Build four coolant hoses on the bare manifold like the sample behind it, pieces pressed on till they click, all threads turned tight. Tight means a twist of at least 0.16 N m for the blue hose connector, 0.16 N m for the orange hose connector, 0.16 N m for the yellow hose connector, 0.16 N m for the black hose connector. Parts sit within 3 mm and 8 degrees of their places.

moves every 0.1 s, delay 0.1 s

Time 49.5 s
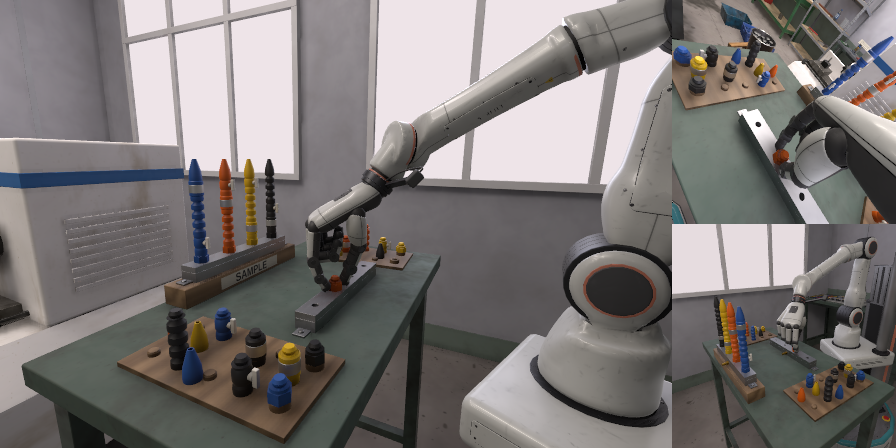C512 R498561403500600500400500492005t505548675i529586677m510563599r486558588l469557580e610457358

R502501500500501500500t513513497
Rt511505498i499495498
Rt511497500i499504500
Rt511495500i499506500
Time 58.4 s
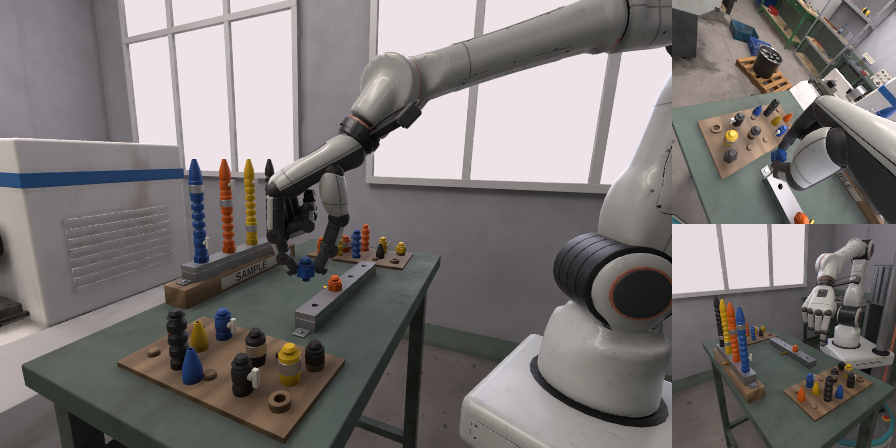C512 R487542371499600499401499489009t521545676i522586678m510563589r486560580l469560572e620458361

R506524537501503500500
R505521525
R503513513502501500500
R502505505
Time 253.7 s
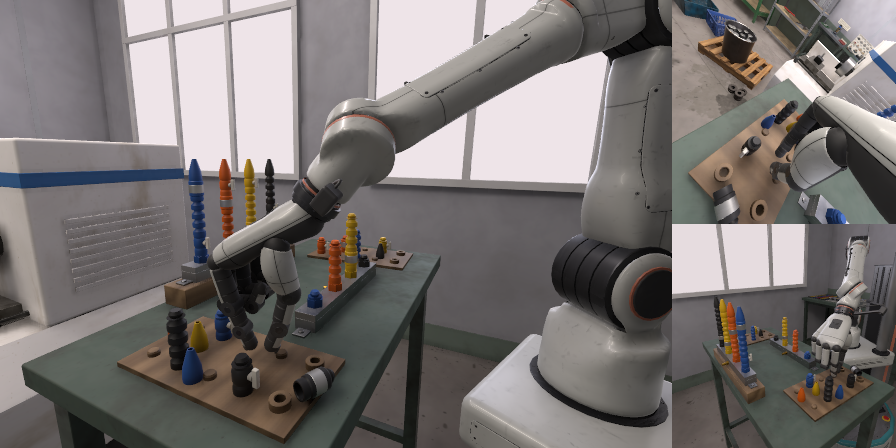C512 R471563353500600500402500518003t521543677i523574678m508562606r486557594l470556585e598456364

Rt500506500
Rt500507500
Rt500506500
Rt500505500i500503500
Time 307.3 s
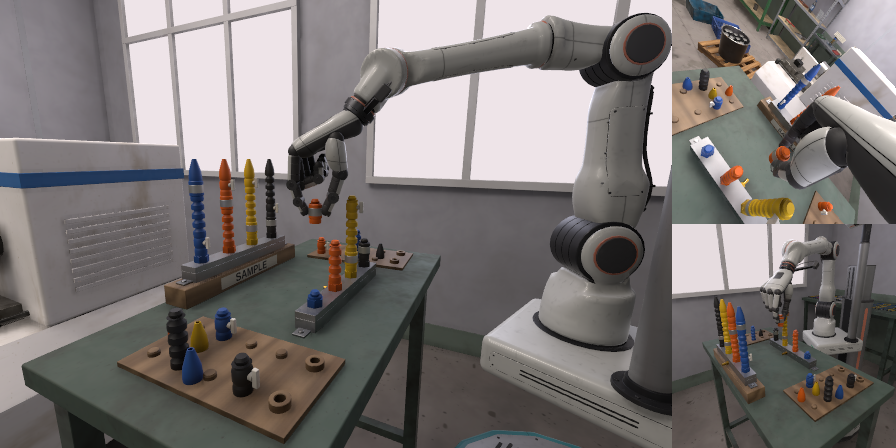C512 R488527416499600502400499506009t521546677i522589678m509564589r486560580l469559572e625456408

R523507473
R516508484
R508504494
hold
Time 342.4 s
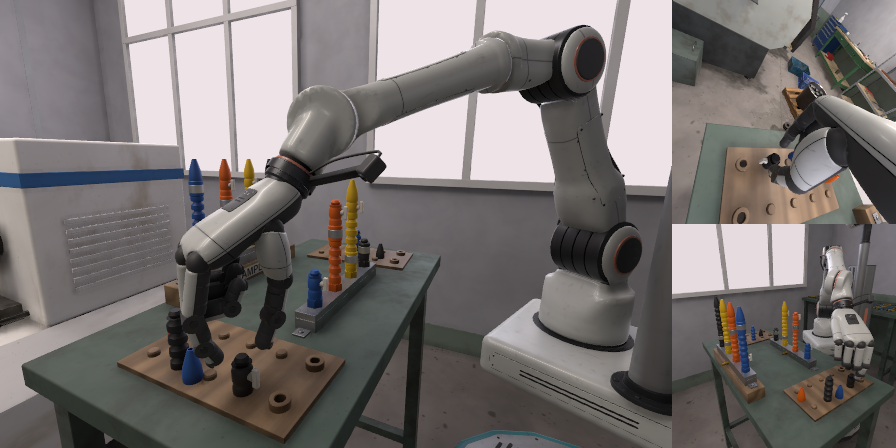C512 R469557339500600500417500444020t521537677i522596678m509561605r486557593l470555584e589466395

R501512501t500505500i500494500
Rt500505500i500494500
R501501501t500504500i500494500
Rt499504500i500494500
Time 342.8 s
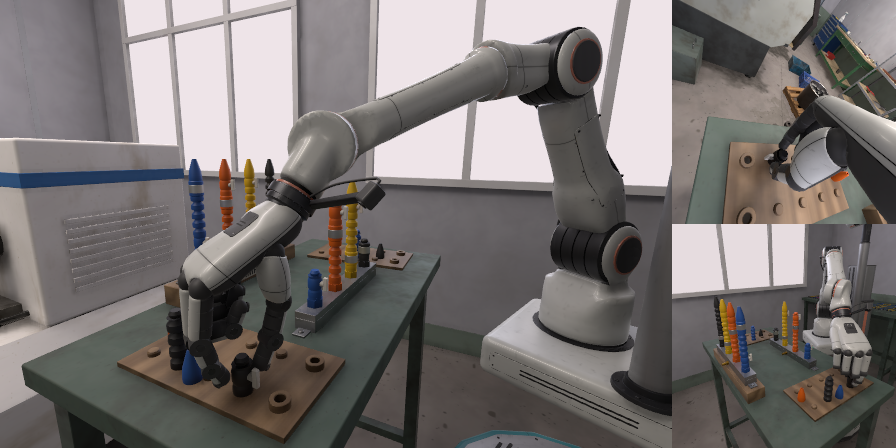C512 R469563339500600500417499444012t522543677i522590679m509562605r486557593l470555584e587467394

Rt500501499i500497499
Rt501511497i502488496m500500498r500500498l500500498
Rt502522493i503479492m500499495r500500496l500500496
Rt503529490i505473489l501501496
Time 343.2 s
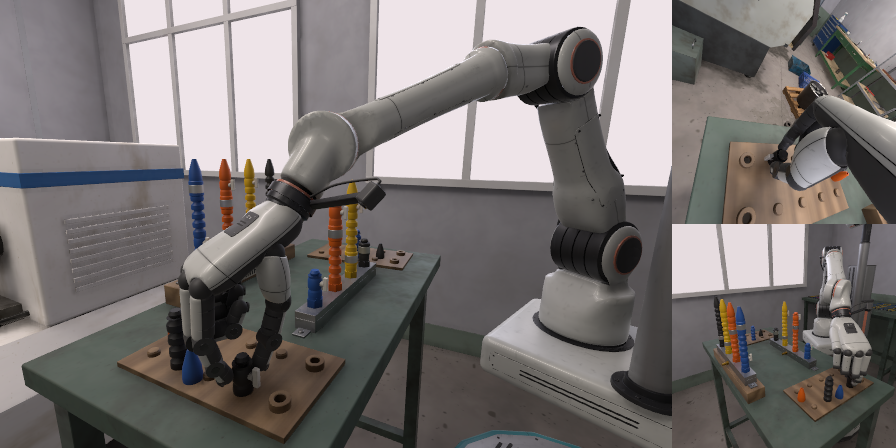C512 R469563339499600500417499444009t521543677i522587679m509562605r486557593l470555584e588467394

R501499500m500500495r500500496l501501496
Ri505473490m500500495r500500496l501501496
Rr500500496
R501497500t503528491m500500496r499501496l500501497
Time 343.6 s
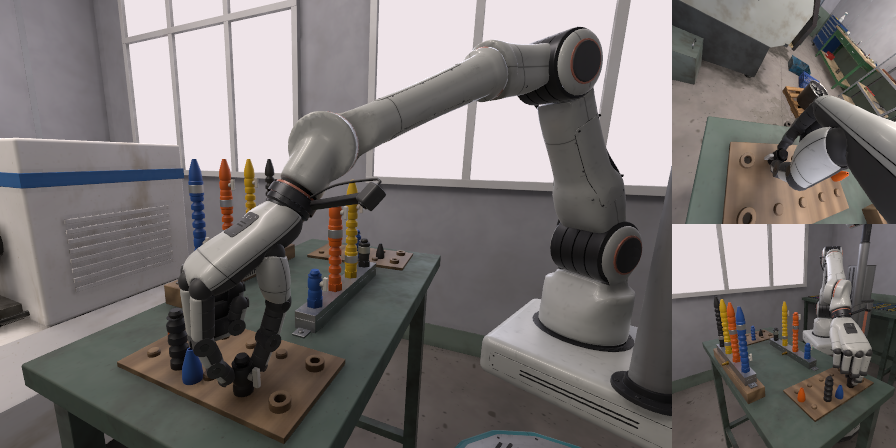C512 R469563339499600500417499444006t522545676i523585678m509561600r486557589l470556579e588467394

R500485501m500500496r499501496l500501497
R500470502
R498456506i503472489m500500496r500501496l500501497
R497451512
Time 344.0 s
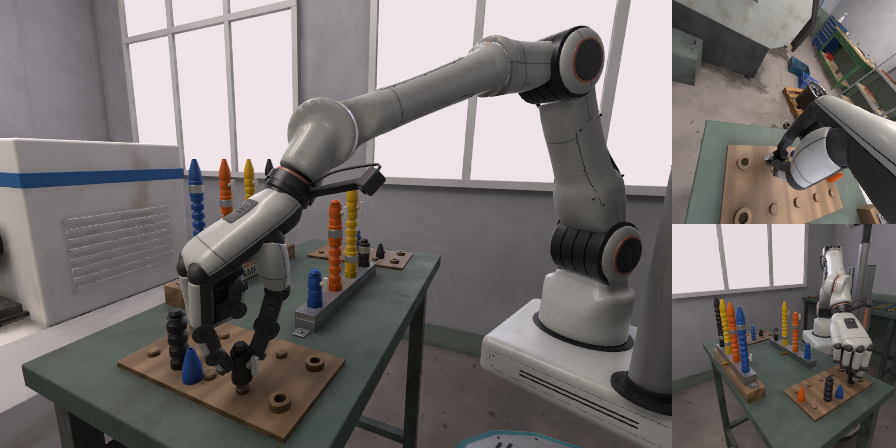C512 R469557339499600499417499444006t522546676i524586678m509562594r486558583l470558575e589466395

R495449519m500501497r500502498l500501498
R494452526
R494457532m500502498r499502499l500501499
R495459537
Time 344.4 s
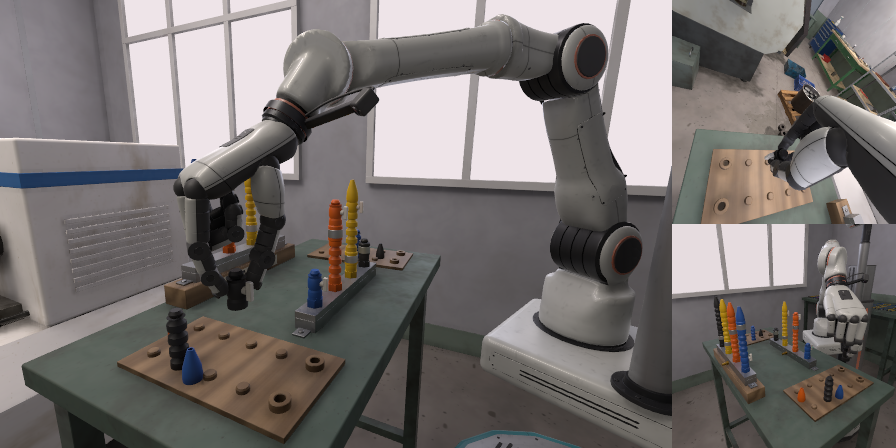C512 R467536347499600500417499444007t522546676i522585678m509563591r486559580l469559573e592464398

R497463542
R499467544
R502471547501500499500
R505474549
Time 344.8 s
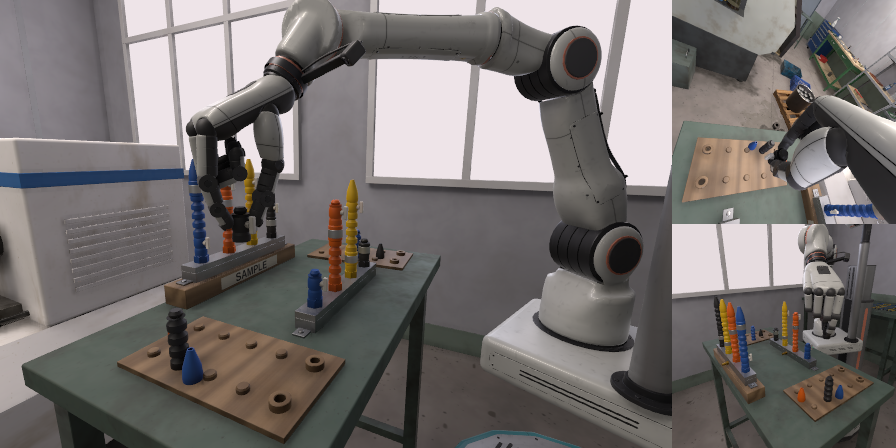C512 R465520364499600499417499444008t522546676i522585678m509564589r485560580l469560572e592463403

R509477549
R512479549
R516482551
R519486550
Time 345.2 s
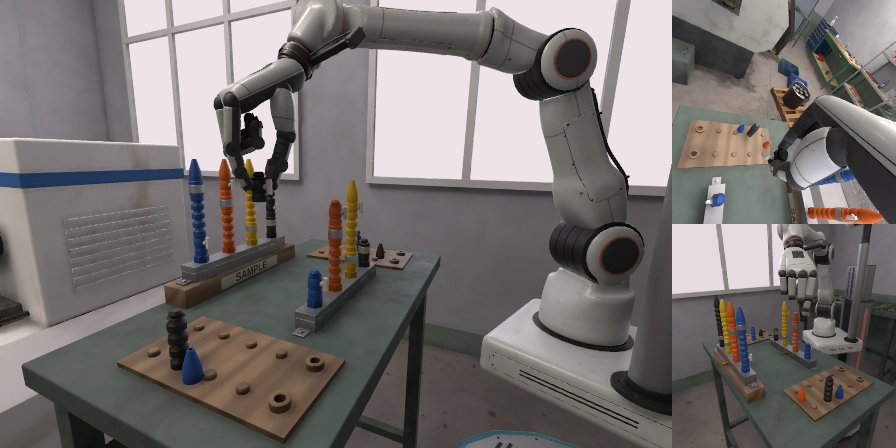C512 R467511382499600500417499444008t522546676i522585678m509564589r485560580l469560572e595462408

R523489549
R527492548
R531495547
R534499543
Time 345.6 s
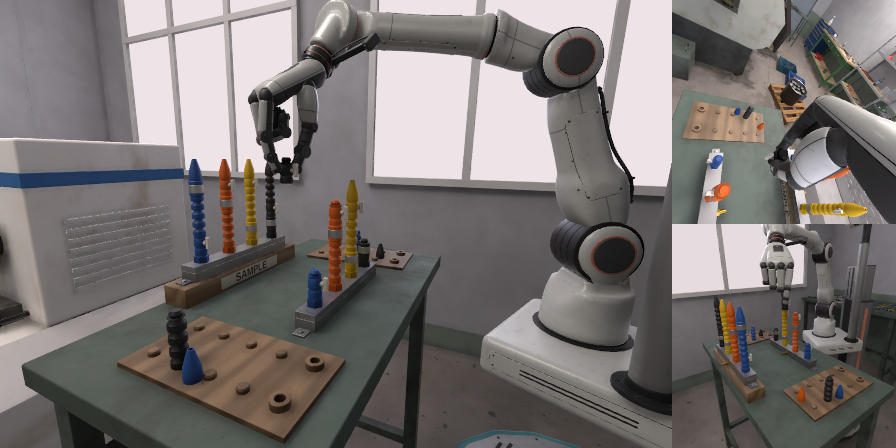C512 R476505407499600500417499444008t522546676i522585678m509564589r485560580l469560572e602460412

R537504542
R539508539
R540515535501499499500
R542521531
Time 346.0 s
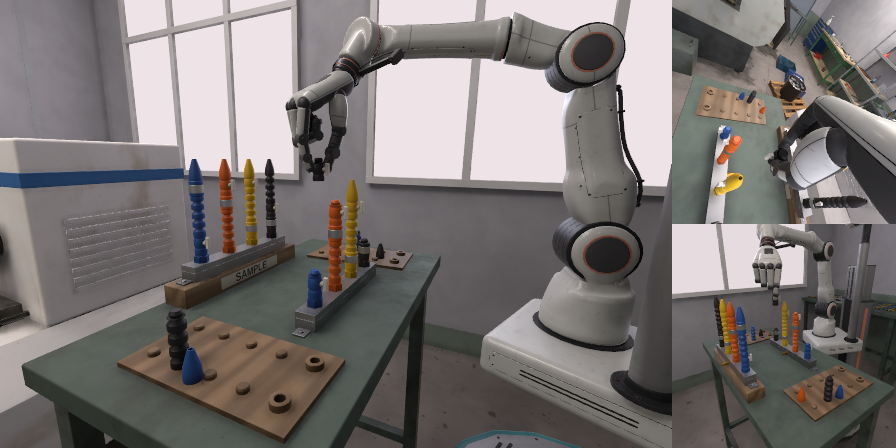C512 R491506425498600500417499444008t522546676i522585678m509564589r485560580l469560572e613458413

R541528526
R538535521
R531542515
R525547510
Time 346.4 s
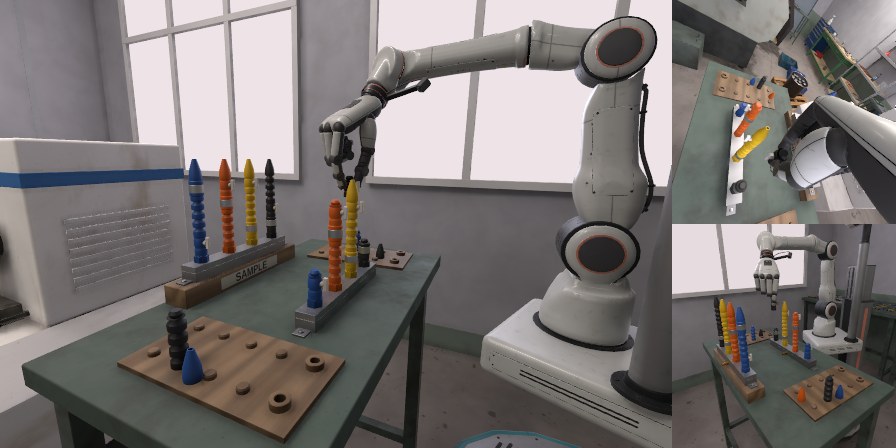C512 R507517436498600500417498444008t522546676i522585678m509564589r485560580l469560572e623456410

R515543505
R508535502
R504520501
R502507500
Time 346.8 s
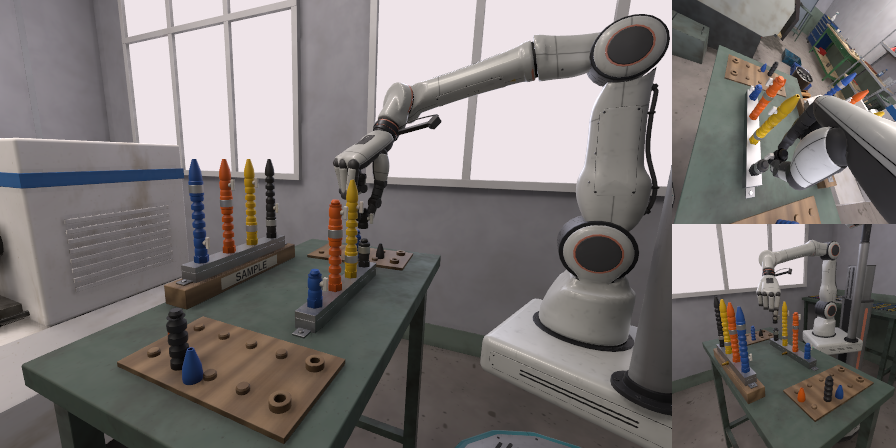C512 R514536439499600500418499443008t522546676i522585678m509564589r485560580l469560572e626456409

hold
hold
hold
R502503500500499500500
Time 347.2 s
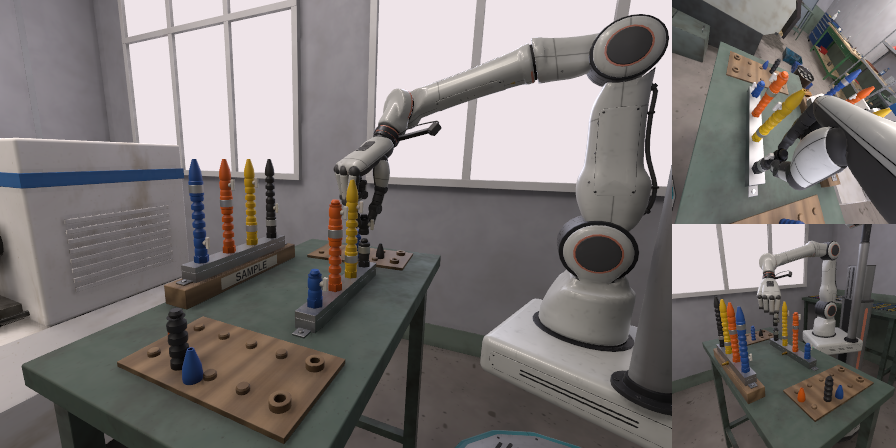C512 R515538439499600501418500443008t522546676i522585678m509564589r485560580l469560572e626456409

R503508500
R502510501500499500500
R501508501
R501508500
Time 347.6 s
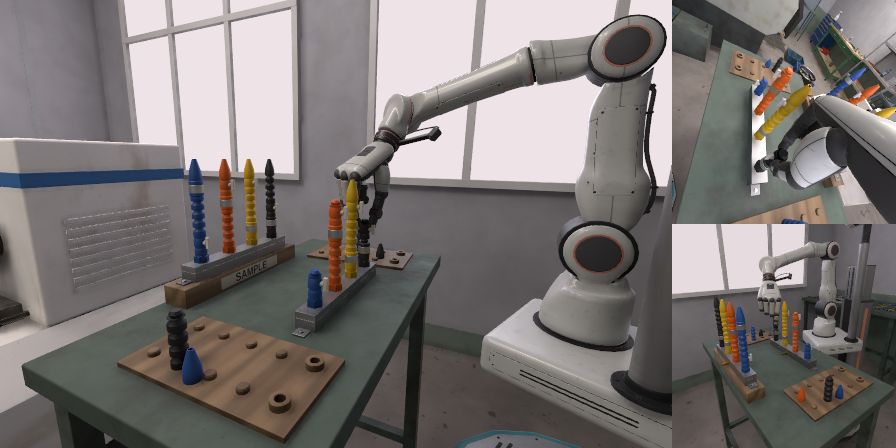C512 R515541440500600501418500442008t522546676i522585678m509564589r485560580l469560572e625456409

R501508500
R501508500
R501509500
R501511500
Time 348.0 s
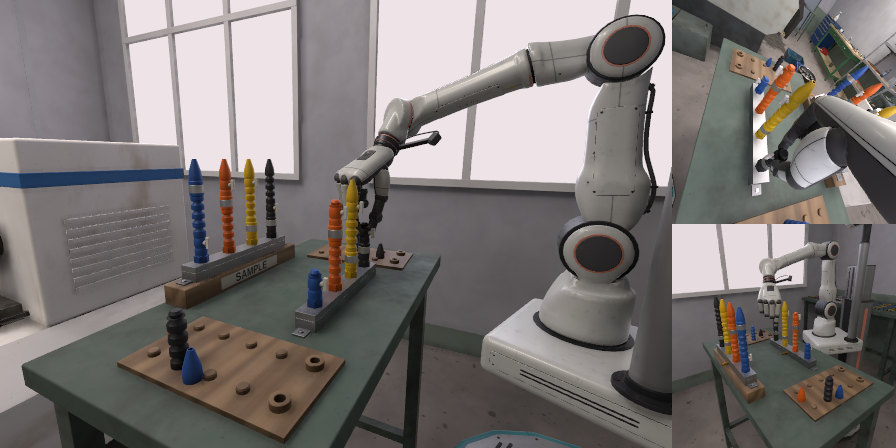C512 R515543440499600501418500442007t522546676i522585678m509564589r485560580l469560572e625456409

R501514501
hold
hold
R501507500
R501501500
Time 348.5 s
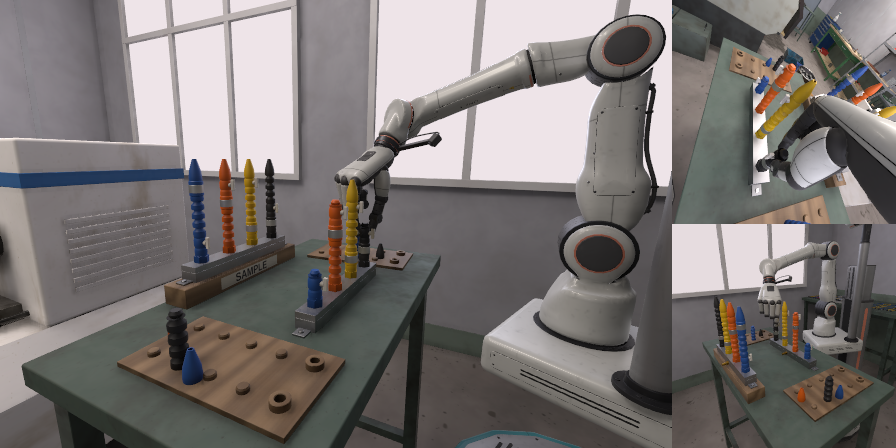C512 R515543440499600501418499442007t522546676i522585678m509564589r485560580l469560572e625456409

R501498501
R501496501
hold
R501496500
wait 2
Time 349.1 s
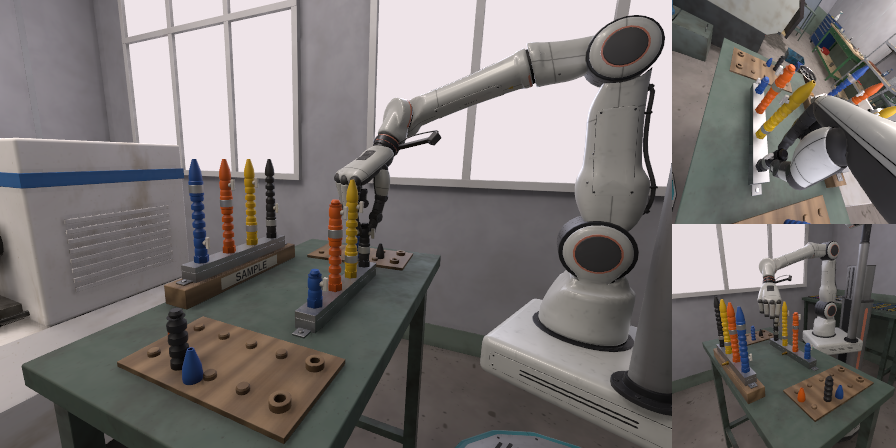C512 R515543440500600501418500442008t522546676i522585678m509564589r485560580l469560572e625456409

R501497500t501514496i502486496
Rt500501500i500499500
R501498500t500499500i500501500
R501497501t500499500i500501500
R501487501t500499499i500502499
R501476501t500498499i499502499
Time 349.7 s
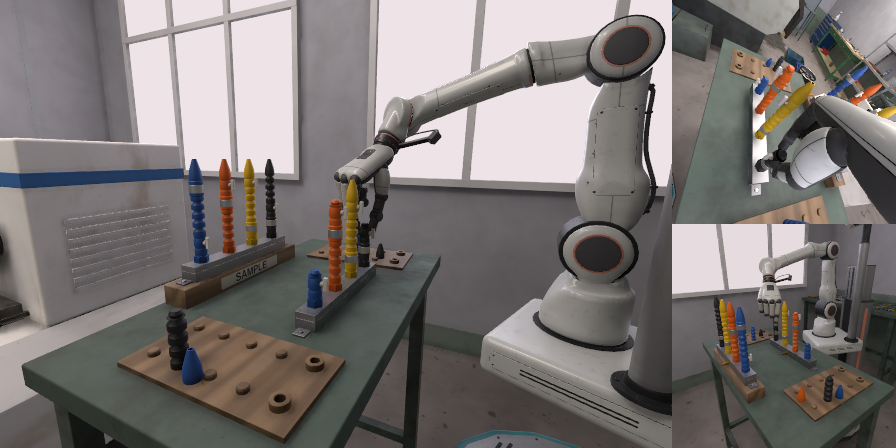C512 R515541440499600501418500442011t522543677i522588679m509564589r485560580l469560572e625456409

R501470506500503500500t500492500i499509500m500498504r500500504l501498504
R501470514500506500500t500494500i500507500m500497506r500498505l500498504
R500481528499510499500i500505500m500498511r501496506l501497508
R499494540499512499500r500498508l500499505
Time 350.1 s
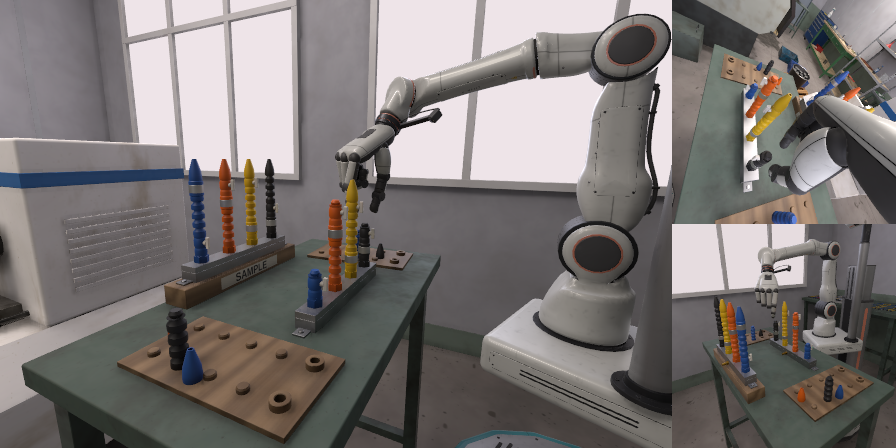C512 R515529444499600501415500447020t522537676i522595678m509561594r486559584l469558576e627456408

R499505547500513500500l501500505
R500511546501513500500m500500503r500501505l501500502
R500515545501514500500m500500503r500500503l501500502
R500519541501513500500m499500503r500500503l500500502
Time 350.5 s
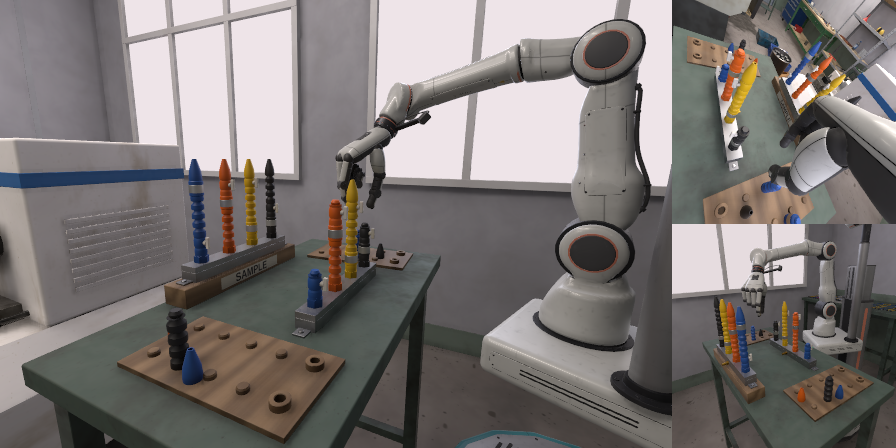C512 R514531463500600500406500465020t522537676i522596678m509561601r486557591l469557582e622456412

R500520531501511500500m499501503l500500502
R500519519501508501500
R501512509501504501500m500501502l501499501
Rl501499501
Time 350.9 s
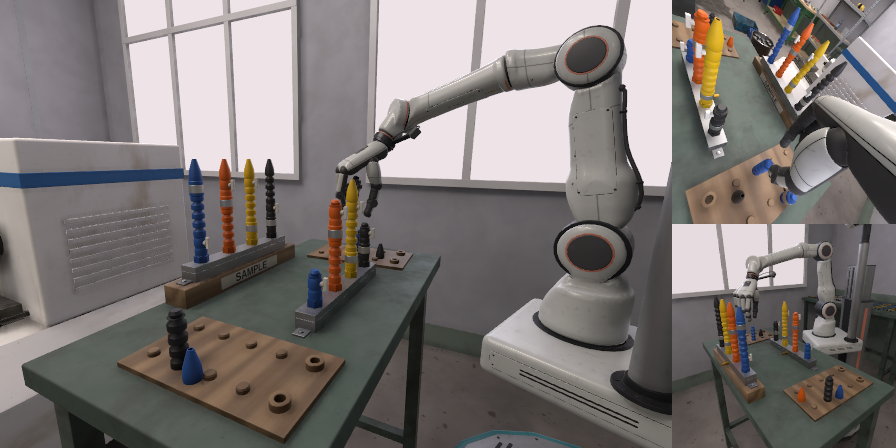C512 R513539475500600499402500479021t522537676i522596678m509561604r486557594l469556584e618457417

hold
R501500499501500500500
hold
R501502500
